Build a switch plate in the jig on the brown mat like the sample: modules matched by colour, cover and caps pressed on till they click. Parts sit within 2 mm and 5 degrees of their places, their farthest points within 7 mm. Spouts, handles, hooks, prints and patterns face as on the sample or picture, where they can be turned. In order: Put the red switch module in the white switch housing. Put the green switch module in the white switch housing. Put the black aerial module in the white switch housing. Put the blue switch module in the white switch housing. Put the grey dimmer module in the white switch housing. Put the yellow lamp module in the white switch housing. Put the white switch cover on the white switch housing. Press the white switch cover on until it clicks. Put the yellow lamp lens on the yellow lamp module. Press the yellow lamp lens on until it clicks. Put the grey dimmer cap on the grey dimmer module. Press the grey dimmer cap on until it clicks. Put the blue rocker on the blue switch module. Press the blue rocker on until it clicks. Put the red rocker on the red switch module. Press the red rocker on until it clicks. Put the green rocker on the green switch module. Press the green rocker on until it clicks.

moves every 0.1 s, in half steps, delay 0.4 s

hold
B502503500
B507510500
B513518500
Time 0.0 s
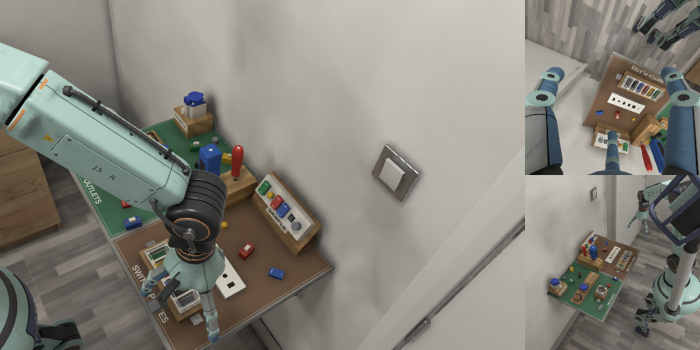C548 R494679336500600500450500587142t500418647i571541647m429541647e419574343

B516522500
B516521500
B511515500
hold
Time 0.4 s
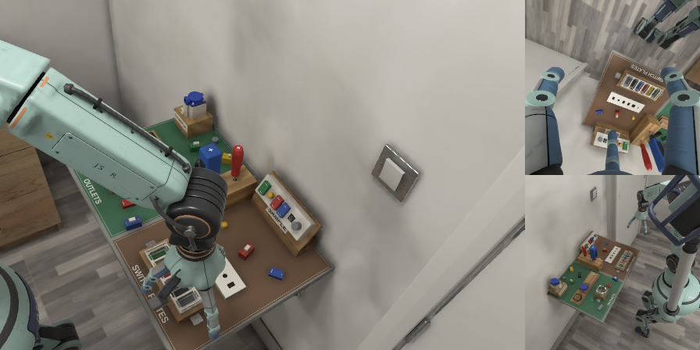C548 R494679340500600501450500587142t500418647i571541647m429541647e419574348

hold
hold
hold
hold
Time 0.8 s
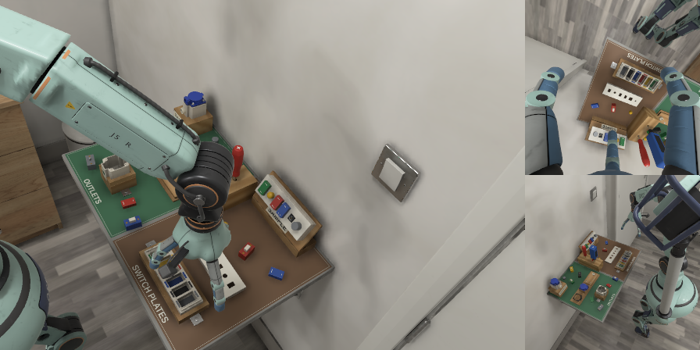C548 R495679350500600500450500587142t500418647i571541647m429541647e420574356

hold
hold
Rt500502500i497498500m503498500
Rt500503500i493496501m507496501
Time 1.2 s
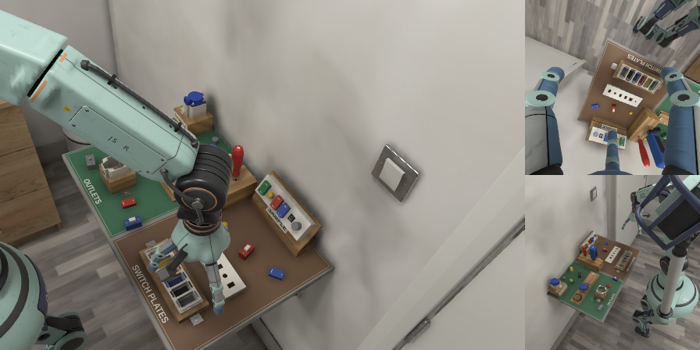C548 R495679349500600500450500587142t500418647i571541647m429541647e420574356

Rt500504500i476486506m524486506
Rt500505500i476486505m524486505
Rt500506500i476486503m524486503
Rt500507501i476486500m524486500
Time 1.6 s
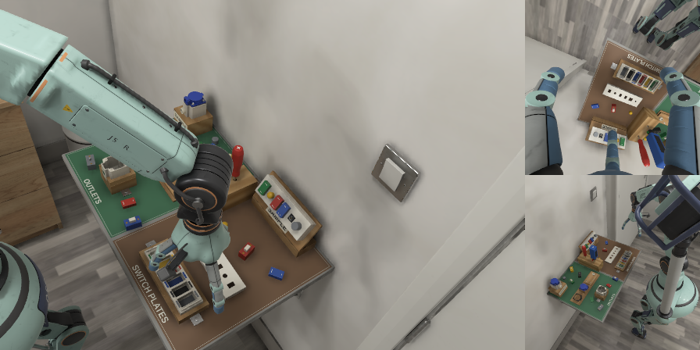C548 R495679349500600500450500587142t500419647i569540647m431540647e420574356

Rt500508500i476486497m524486497
Rt500509500i477487495m523487495
Rt500511499i482490495m518490495
hold
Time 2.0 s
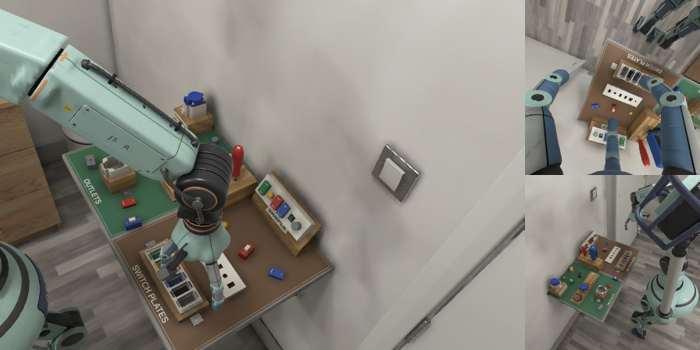C548 R495679349500600500450500587095t500427647i540523652m460523652e420574356

hold
hold
R505508509500506500500
R510518520500512500500
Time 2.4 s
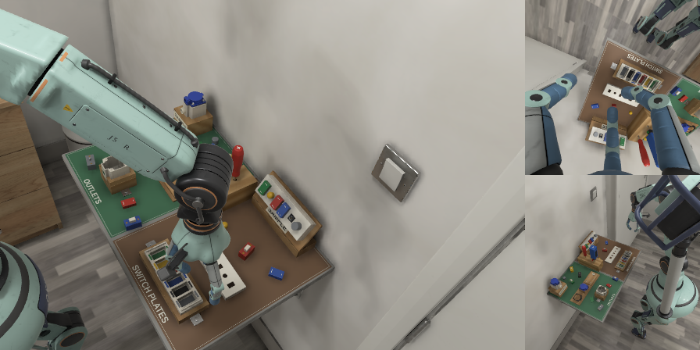C548 R495679349500600500450500587051t500439647i517510647m483510647e420574356

R521532536500522500500
R529544552500532500500
R535556563500538500500
R539562570500542500500
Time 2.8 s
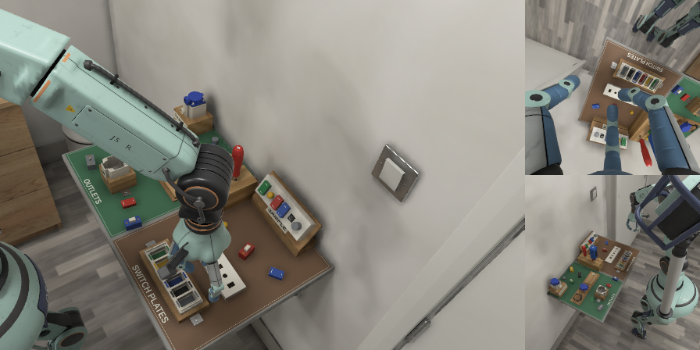C548 R496680350500600500453500588047t500440646i515509646m485509646e421574356

R539564572502544499500
R539564572501544497500
R539564570501544497500
R539564572502544499500
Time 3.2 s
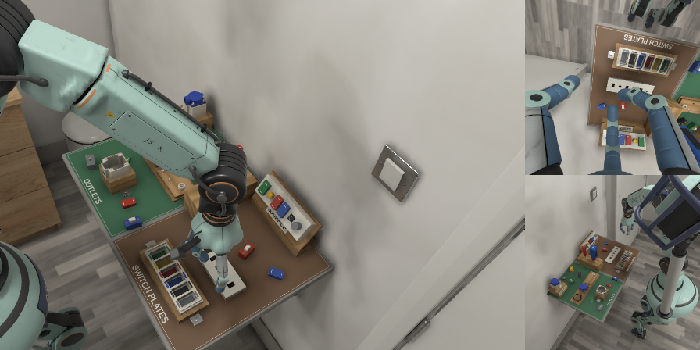C548 R503691362500600500477500597047t500440646i515509646m485509646e430578359

R541564571502544499500
R541564571500546500500
R539562570500544500500
R535556563501540497500
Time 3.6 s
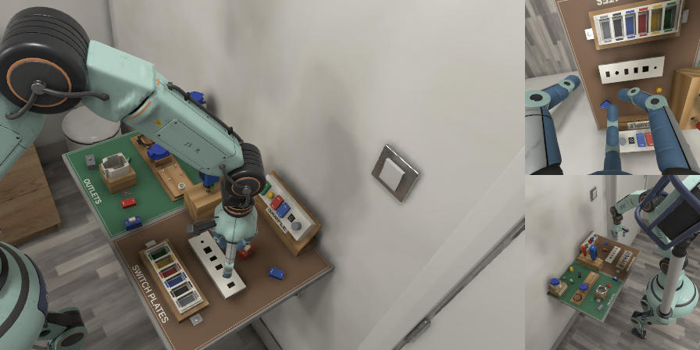C548 R513707380500600500514500599047t500440646i515509646m485509646e446590367

R530550554501534497500
R523538544502526499500
R516526530502518499500
R511516517502512499500
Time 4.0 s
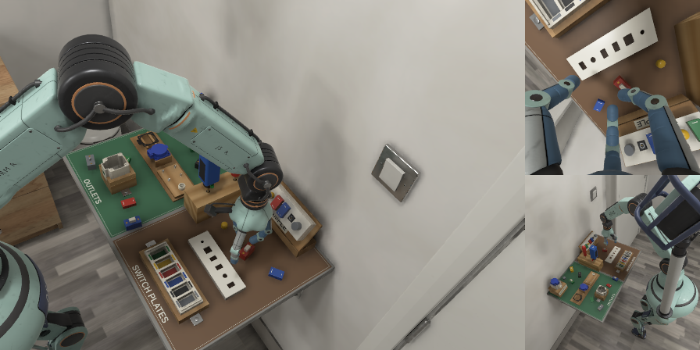C548 R520719393499600499542501591047t500440646i515509646m485509646e455600374

hold
R501502502
hold
hold
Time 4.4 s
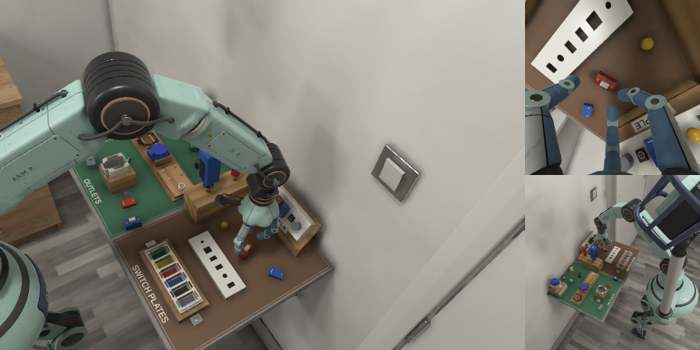C548 R525727402499600500558500581047t500440646i515509646m485509646e461611380

hold
R501510502
R502520504
R502530504499502498500
R504536503
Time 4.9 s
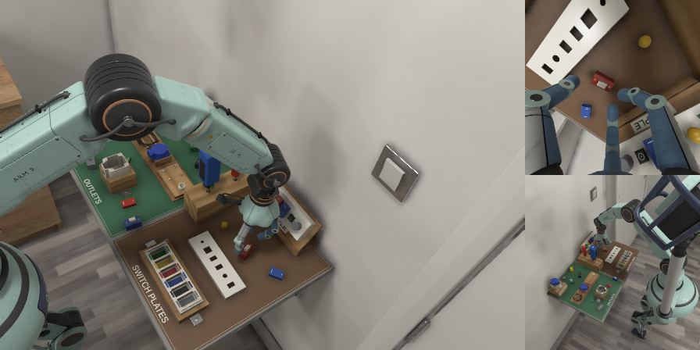C548 R526727402500600500559500581047t500440646i515509646m485509646e461611380

R501534502
R500526500
R500516500
R500510500
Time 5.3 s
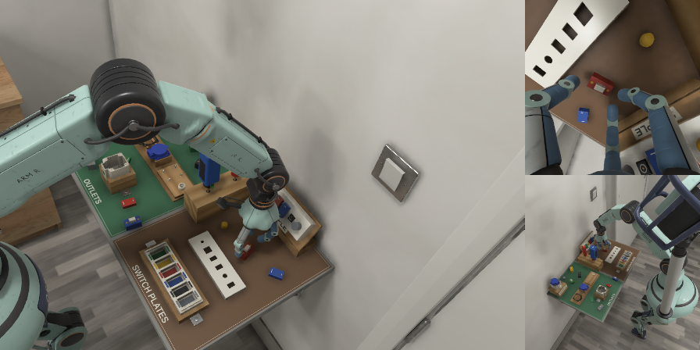C548 R526733403500600500559500580047t500440646i515509646m485509646e463615381

R500504500
R500502500
hold
hold
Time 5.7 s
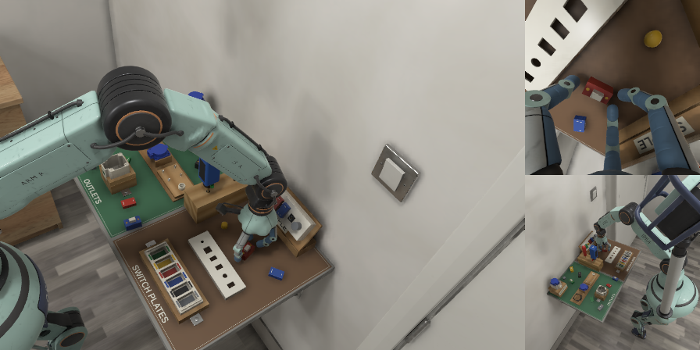C548 R526737403500600500559500580047t500440646i515509646m485509646e465617382

Rt500513500i493496500m507496500
Rt500515500
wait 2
Rt500505500i498498500m502498500
Rt500507500i497497499m503497499
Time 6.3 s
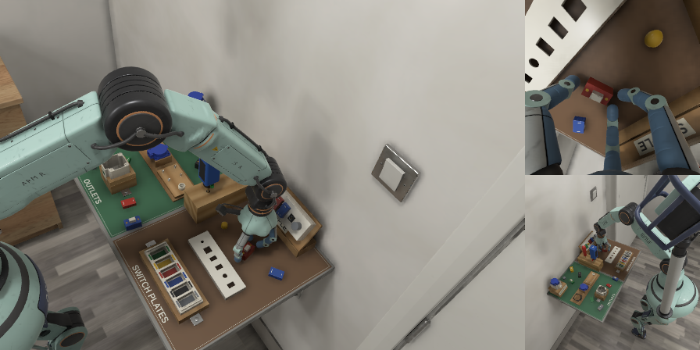C548 R526737403501600500559500580040t500446647i513508647m487508647e465618382

Rt500509499i496496498m504496498
Rt500510499i495495498m504495498
Rt500511499i495494497m504494497
Rt500511498i495493496m505493496
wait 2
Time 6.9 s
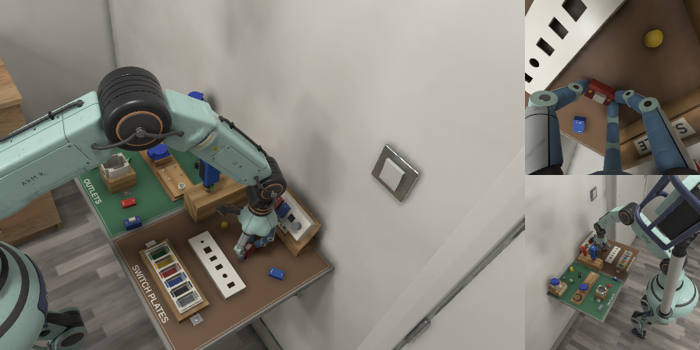C548 R526737403501600500559500580029t500454647i509506648m491506647e465617382

R498490501
R490480503
R470476511500504500500
R448478518500508500500
R430482516500510500500
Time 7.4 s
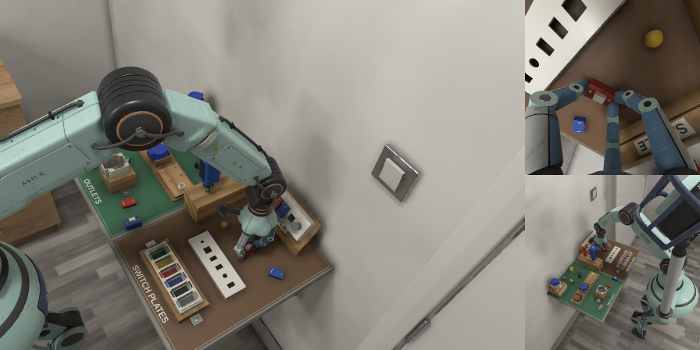C548 R526737403501600500559500580028t500454647i508506647m492506647e465618382

R417484509501512502500
R416484485499516503500
R415482463498518501500
R421482444500518500500
